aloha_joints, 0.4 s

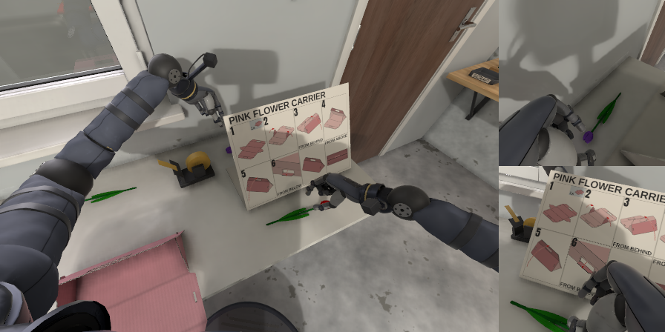R joints 40 63 -65 116 74 -25 19, 465 -128 840, -6 51 -86, 85 48 22, 16, tips 15 25 124, 15 69 125, 6 44 74, -10 40 66, -22 39 60. L joints 59 36 -43 85 60 -78 51, 648 175 950, -13 -46 -88, -97 -12 20, 16, tips 15 -25 124, 15 -69 125, 6 -43 75, -10 -40 66, -22 -39 60. Torso joints 657. Base. Head 8 50. Camera 128 10 1364, 64 9 -77, 14 -99 0
[1.026, 0.626, -0.747, 1.483, 1.045, -1.359, 0.885, 0.17, 0.015, -0.025, 0.124, 0.015, -0.069, 0.125, 0.006, -0.043, 0.075, -0.010, -0.040, 0.066, -0.022, -0.039, 0.060, 0.700, 1.092, -1.127, 2.016, 1.296, -0.443, 0.329, 0.17, 0.015, 0.025, 0.124, 0.015, 0.069, 0.125, 0.006, 0.044, 0.074, -0.010, 0.040, 0.066, -0.022, 0.039, 0.060, 0.657, 0.000, 0.000, 0.000, 0.140, 0.873]

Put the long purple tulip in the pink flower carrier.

[1.025, 0.629, -0.745, 1.485, 1.046, -1.359, 0.883, 0.17, 0.015, -0.025, 0.124, 0.015, -0.069, 0.125, 0.006, -0.043, 0.074, -0.010, -0.040, 0.065, -0.022, -0.039, 0.060, 0.701, 1.085, -1.127, 2.013, 1.288, -0.446, 0.335, 0.17, 0.015, 0.025, 0.124, 0.015, 0.069, 0.125, 0.006, 0.044, 0.074, -0.010, 0.040, 0.066, -0.021, 0.039, 0.060, 0.657, 0.005, 0.000, -0.023, 0.140, 0.873]
